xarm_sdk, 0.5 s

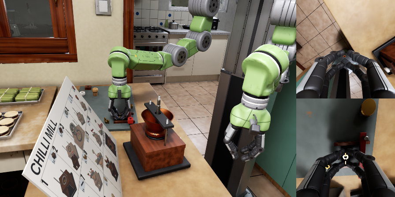R 555 -162 31, 0 0 -100, -88 48 0, 0, tips 18 -7 147, 18 8 147, -18 7 146, -18 -8 146. L 435 328 116, 0 0 -100, 59 -81 0, 4, tips 18 10 147, 18 -10 147, -18 -10 147, -18 10 147. Base. Camera 935 569 490, -53 -74 -42, -82 57 5
right.set_servo_cartesian([555.5, -161.6, 31.1, -180.0, -0.2, -118.8])
right.set_gripper_position(0)
right.move_thumb(18.2, -7.4, 146.8)
right.move_index(18.4, 7.8, 147.0)
right.move_middle(-18.4, 7.2, 146.3)
right.move_ring(-18.4, -7.9, 146.2)
left.set_servo_cartesian([435.4, 328.4, 116.4, 180.0, 0.2, 36.1])
left.set_gripper_position(27)
left.move_thumb(18.4, 10.3, 146.9)
left.move_index(18.4, -9.8, 146.6)
left.move_middle(-18.4, -9.8, 146.6)
left.move_ring(-18.4, 10.1, 146.8)
base.move(0.0, 0.0, 0.0)

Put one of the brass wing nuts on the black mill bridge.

right.set_servo_cartesian([555.5, -161.5, 42.6, -179.9, -0.2, -118.8])
right.move_thumb(18.2, 3.5, 142.0)
right.move_index(18.4, -7.3, 140.2)
right.move_middle(-18.4, -5.2, 140.3)
right.move_ring(-18.4, 4.5, 140.3)
left.set_servo_cartesian([435.4, 328.5, 116.5, 180.0, 0.2, 36.1])
left.set_gripper_position(24)
left.move_thumb(18.4, 10.1, 146.4)
left.move_index(18.4, -9.6, 147.0)
left.move_middle(-18.4, -9.6, 147.0)
left.move_ring(-18.4, 10.4, 147.0)
base.move(0.1, 0.0, 0.0)
